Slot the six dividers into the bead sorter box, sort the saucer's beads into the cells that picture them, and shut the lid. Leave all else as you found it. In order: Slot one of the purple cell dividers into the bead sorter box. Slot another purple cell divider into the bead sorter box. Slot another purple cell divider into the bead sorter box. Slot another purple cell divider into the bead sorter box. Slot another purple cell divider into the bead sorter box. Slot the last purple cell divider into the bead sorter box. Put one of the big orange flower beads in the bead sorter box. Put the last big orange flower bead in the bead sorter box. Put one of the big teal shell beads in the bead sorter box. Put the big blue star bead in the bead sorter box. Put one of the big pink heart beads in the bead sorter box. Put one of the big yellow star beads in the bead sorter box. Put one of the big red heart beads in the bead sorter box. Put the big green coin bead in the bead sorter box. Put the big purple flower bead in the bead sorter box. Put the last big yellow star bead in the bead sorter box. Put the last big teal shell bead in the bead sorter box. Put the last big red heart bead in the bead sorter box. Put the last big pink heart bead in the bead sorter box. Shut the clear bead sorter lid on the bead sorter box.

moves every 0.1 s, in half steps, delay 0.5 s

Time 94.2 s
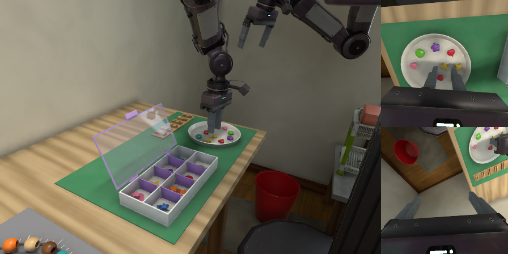C526 R556532490482596519422498438110e647527487 L523594436500600500439500420030e507488376

L504500502500500500471
hold
hold
hold
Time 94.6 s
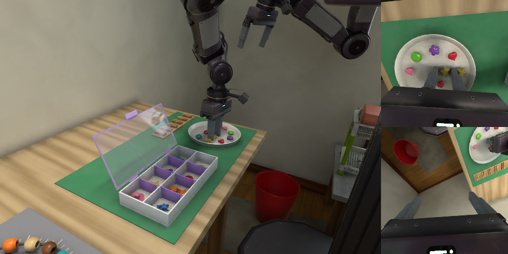C526 R556532490482597519422498438110e647527487 L523599436500600500439500421030e508490377

hold
hold
hold
hold
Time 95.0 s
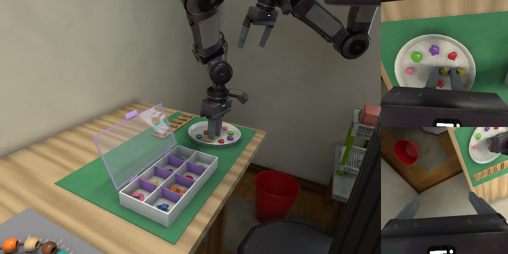C526 R556532490482596519422498438110e647527487 L523599436500600500439500421020e508490377

L498476495
L490452481
L471452453499496502500
L455462427501494503500e496444410
L446470418503494504500
L444476414503494504500
L445482412503492504500
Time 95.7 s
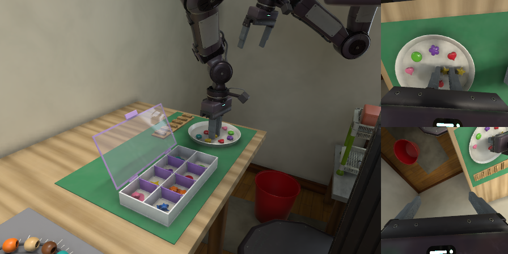C526 R556532490482596519422498438110e647527487 L523598436500600500439500421019e508489375

L445488412503492504500
L443494411502494505500
L443498411502494505500
L443500411503492504500
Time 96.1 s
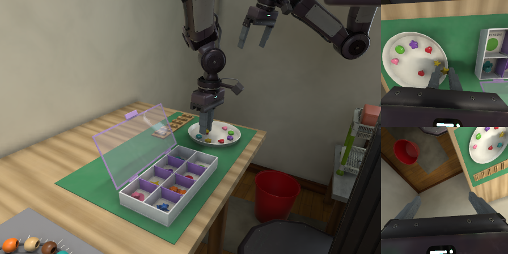C526 R556532490482596519422498438110e647527487 L513588421498600501442500419019e507479360

L443500411503492504500
L443506411502494505500
L448516418500494504500
L466540444501496503500
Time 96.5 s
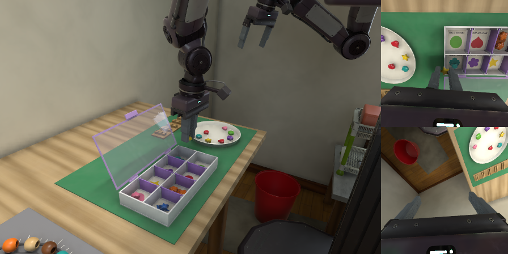C526 R556532490482596519422498438110e647527487 L500585402495600503446500416019e513470342

L484560471e483526525
L496560491
L500542500500500500510
L507524499
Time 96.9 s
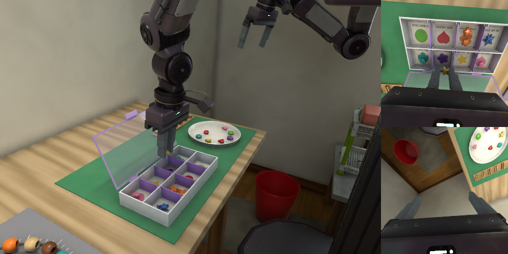C526 R556532490482596519422498438110e647527487 L488585384492600505450500413019e519463332

hold
L506500501
hold
hold
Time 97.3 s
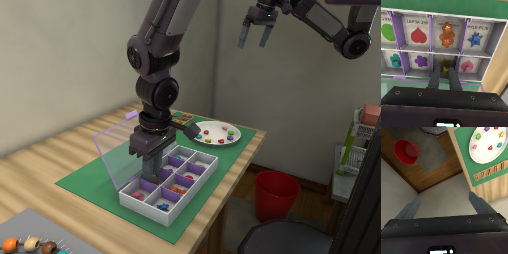C526 R556532490482596519422498438110e647527487 L480596373490599505452500412019e518466335

hold
hold
hold
hold
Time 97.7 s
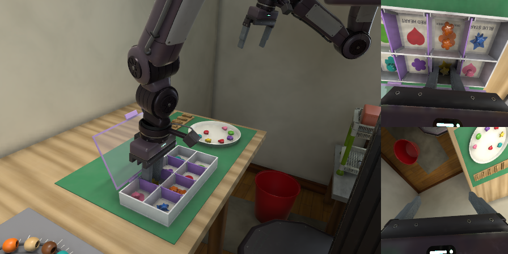C526 R556532490482596519422498438110e647527487 L481599373491599505452500412029e517468336

hold
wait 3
L504474500
L504446500
L505422503
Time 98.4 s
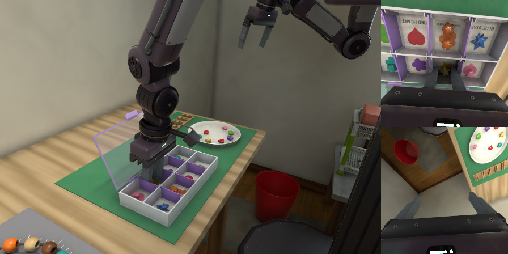C526 R556532490482596519422498438110e647527487 L481599373491599505452500412029e517468336

L512414511
L533440536498506499500
L555478563497514496500
L566504577497518496500
L570516577497518496500
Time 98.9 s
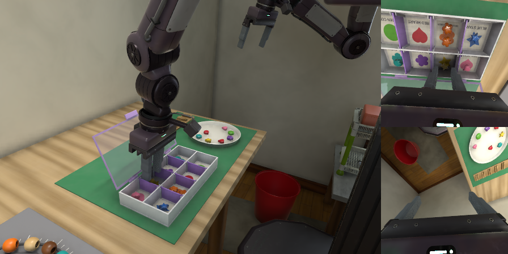C526 R556532490482596519422498438110e647527487 L481593373491599505452500412029e519465333

L570520577496518495500
L570522577496520495500e466532548
L571522576496520498500
L568518577496518498500
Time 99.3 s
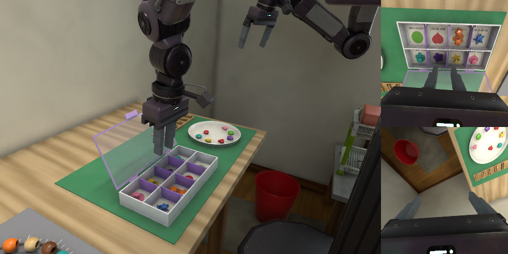C526 R557532489482596519422498438110e647527487 L487580380492600505447500415029e521460330

L569520575497518496500
L568520577497520496500
L569520575497520496500e482534565
L564518572497518496500
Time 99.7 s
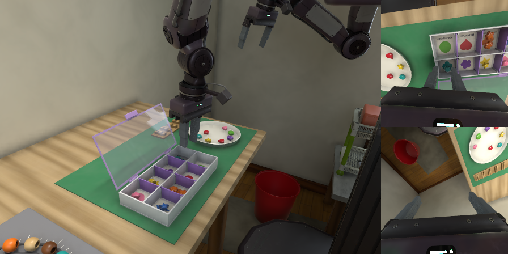C526 R556532490482596519422498438110e647527487 L504585399495600503434499425029e515468339

L552516559497514496500
L541512542496510498500
L523506521498506499500
hold
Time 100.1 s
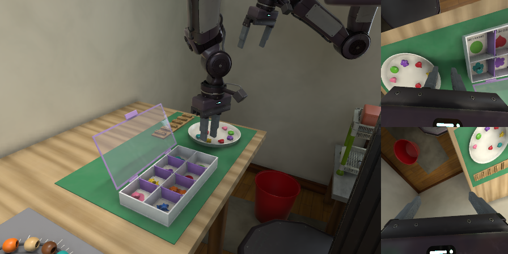C526 R556532490482596519422498438110e647527487 L518589416498600502424499435029e509477353

L504500500
hold
L504504502
L503518504
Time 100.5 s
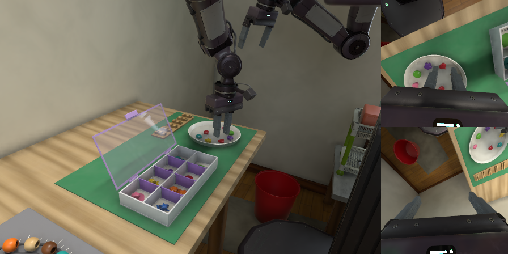C526 R556532490482597519422498438110e647527487 L528592427500600500418500443029e507485368

L504532502
L504534502
L504524500502500501500
L504512502
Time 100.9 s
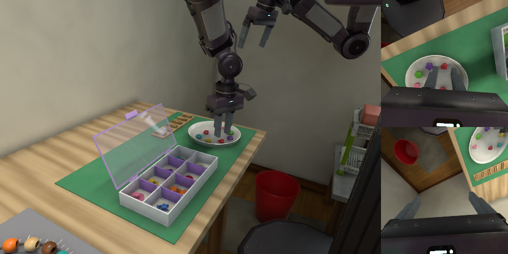C526 R556532489482596519422498438110e647527487 L528592427500600500417500444029e507485369

L503504499
hold
L504500502500500500471
hold
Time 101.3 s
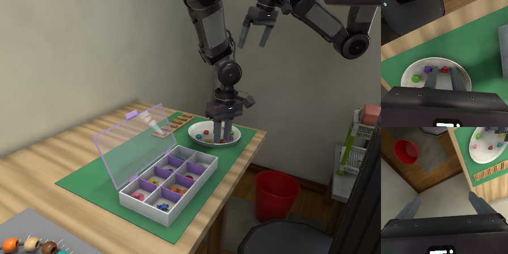C526 R556532490482596519422498438110e647527487 L528597428500600500417500444029e508488370

hold
hold
hold
hold
L503502499
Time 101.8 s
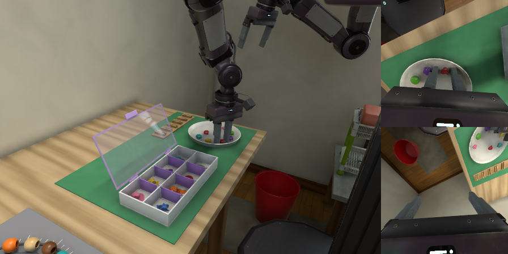C526 R556532490482596519422498438110e647527487 L529599428500600501417500444029e508488370

hold
hold
hold
hold
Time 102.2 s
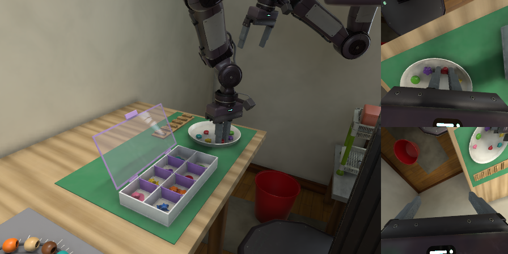C526 R556532490482596519422498438110e647527487 L529599428500600501417500444017e508488370

L500480496
L494460486497498501500
L480460460500490500500
L465472434500480500500e504448414
L457480419500476500500e512444409
L456484416500476500500
L456486416500474500500
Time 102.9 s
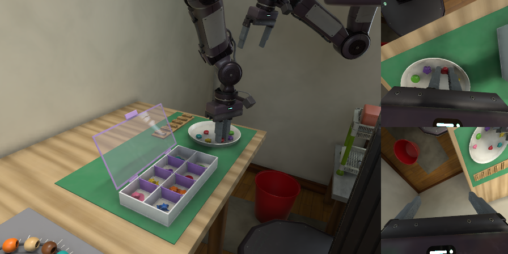C526 R556533490482597519422498438110e647527487 L528596427500600501418500443017e508487369

L458488417500474500500
L458488417498474499500
L456488416498474499500
L457496419500476500500
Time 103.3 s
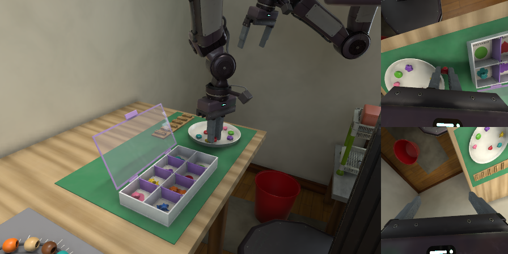C526 R556532489482596519422498438110e647527487 L519589412500600500427500432017e509478355

L462510426499480502500
L476534451499488502500
L491556479
L499554497
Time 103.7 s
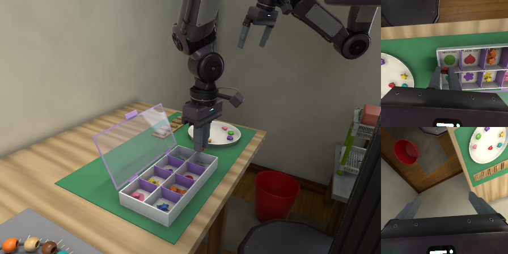C526 R556532490482596519422498438110e647527487 L509586393500600500442500419017e515469339

L504540502500500500512
L504520500
hold
L504500500
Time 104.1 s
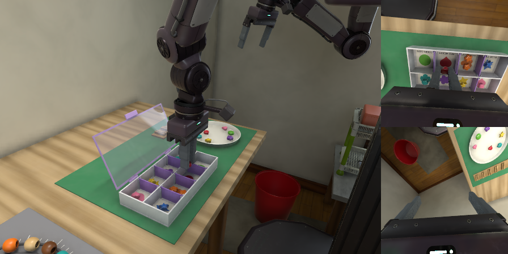C526 R556532489482596519422498438110e647527487 L502591379500600500452500412017e519464332

hold
hold
hold
hold
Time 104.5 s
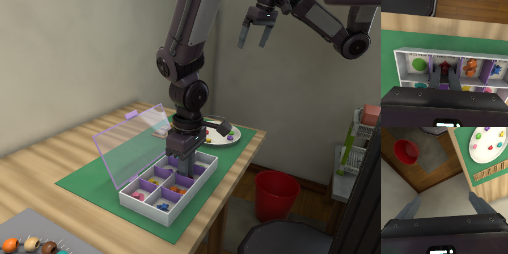C526 R556533490482597519422498438110e647527487 L501598379500600500452500412017e518469336

L504474502
L505448503
L510430512
L522426527500498500500
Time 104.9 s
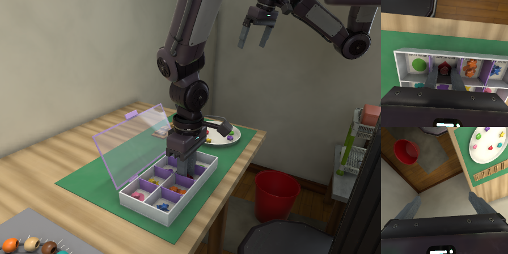C526 R556532490482596519422498438110e647527487 L502598379500600500452500412029e518469336

L535448554500494500500
L548478577498490499500e476516528
L553498589498488499500e465528545
L555504590500486500500
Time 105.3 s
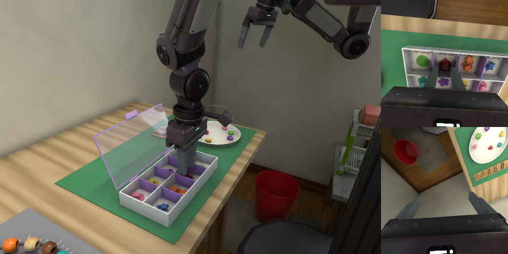C526 R556532490482596519422498438110e647527487 L502591379500600500452500412029e519466333

L557508589500486500500
L555510588500488500500
L554514587498488499500
L552520586498488499500
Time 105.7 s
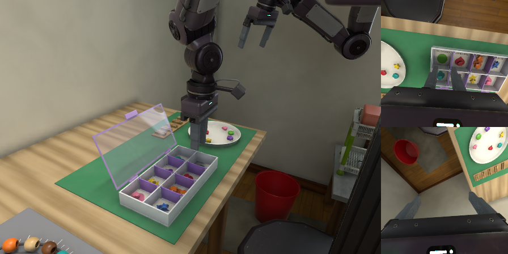C526 R557532489482596519422498438110e647527487 L508581390500600500456500410029e518464334

L549524587500488500500e487540572
L549524587500488500500e493536573
L547524586500488500500e501538571
L549524582500488500500e508536563
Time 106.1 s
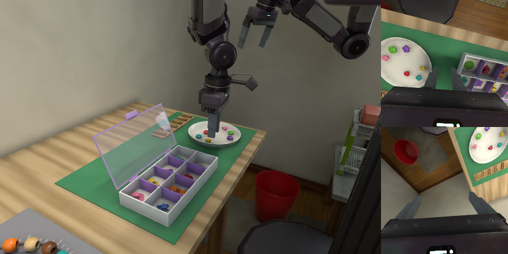C526 R556532490482596519422498438110e647527487 L521583411500600500466500406029e510474348

L539520568500490500500e513532545
L527514548500492500500e517530516
L517508524e511518492
hold
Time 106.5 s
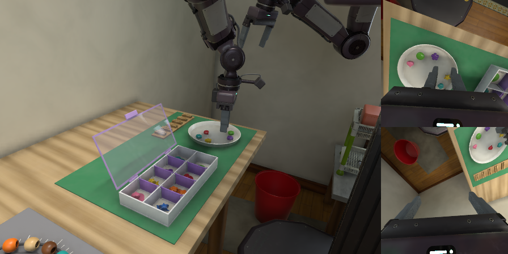C526 R556532490482596519422498438110e647527487 L530587428500600500474500404029e507486368

hold
hold
L502520501e505506473
L500538500e514518469
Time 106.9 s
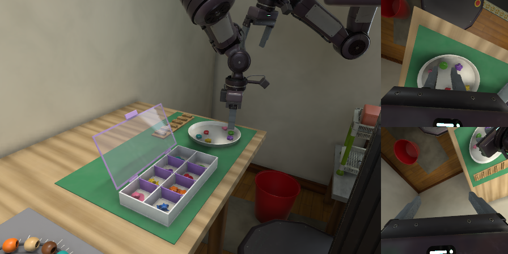C526 R556533490482597519422498438110e647527487 L538592443500600500481500402029e511495383

L501536498
L503522499
L504512500502500501500
L504504502
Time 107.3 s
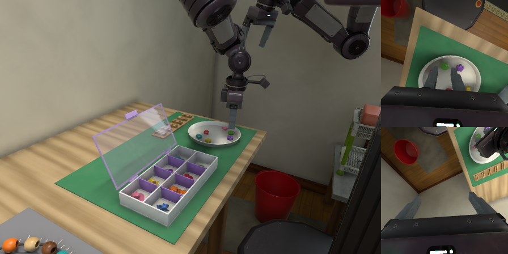C526 R556532490482596519422498438110e647527487 L538592444500600500482500402029e512496383

hold
L502500501500500500471
hold
hold
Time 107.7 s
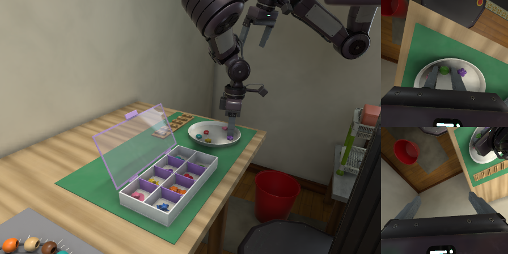C526 R556532490482596519422498438110e647527487 L538599443500600500482500402029e515500382

hold
hold
hold
hold
hold
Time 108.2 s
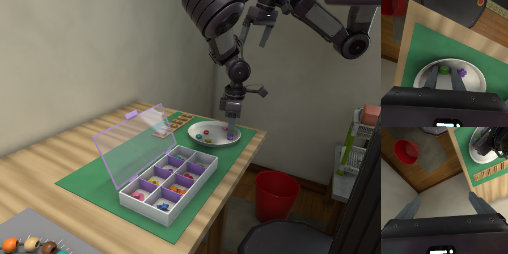C526 R556532490482596519422498438110e647527487 L538599443500600500482500402027e515500381

L500478496
L495458484
L479460453499506502500
L466474423498514499500
L459482411498516499500
L457486410500516500500
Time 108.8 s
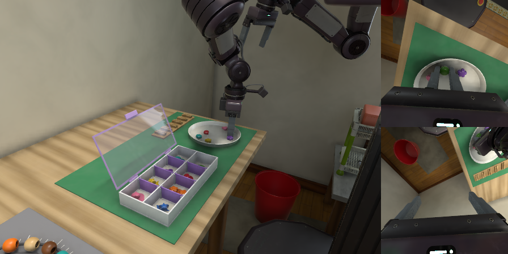C526 R556532490482596519422498438110e647527487 L538598443500600500482500402021e515500381

L459488411500518500500e503434400
L459488411500518500500e509430405
L459486411500516500500
L459488411500516500500
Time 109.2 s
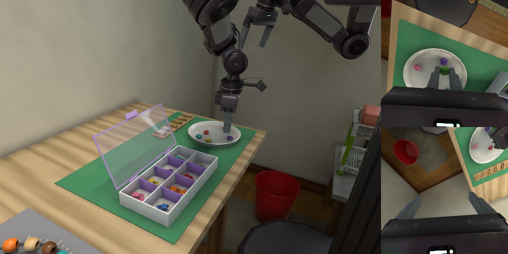C526 R556532490482597519422498438110e647527487 L532590431500600500475500403021e512494370

L459496411500516500500
L461508419498514499500
L474534446499508502500
L491558475499502502500
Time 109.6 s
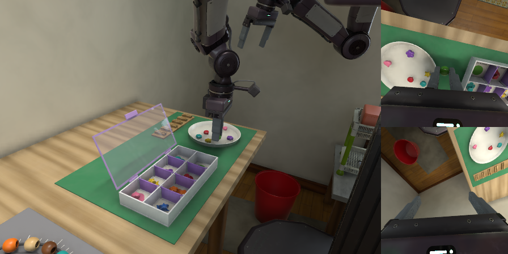C526 R556532490482596519422498438110e647527487 L521587411500600501463500407021e512481351

L499556493
L503542499500500500510
L504522502500500500508
hold
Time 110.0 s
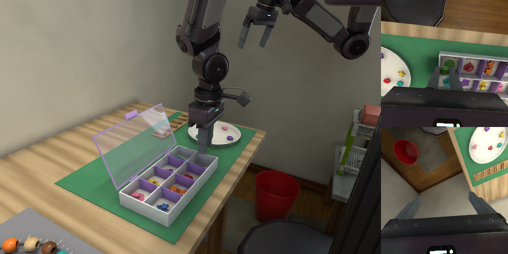C526 R556532489482596519422498438110e647527487 L512588392500600500453500412021e517470337

hold
hold
L502500501
hold
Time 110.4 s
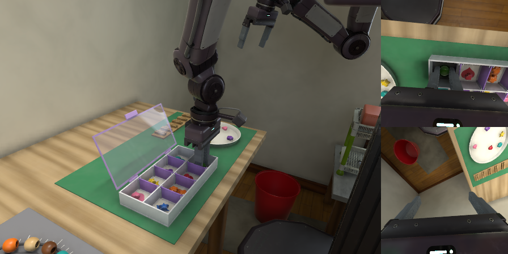C526 R556533490482597519422498438110e647527487 L511598390500600500452500412021e517475338

hold
hold
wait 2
L504478500
L505452503
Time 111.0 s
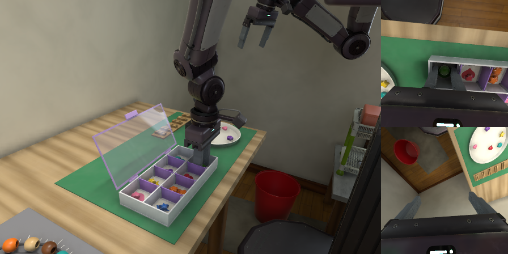C526 R556532490482596519422498438110e647527487 L511599390500600500452500412029e517475339

L510432512
L518430525
L531458553e489498512
L544494575e477528540
L549514587e476546555
L550520585e480548560
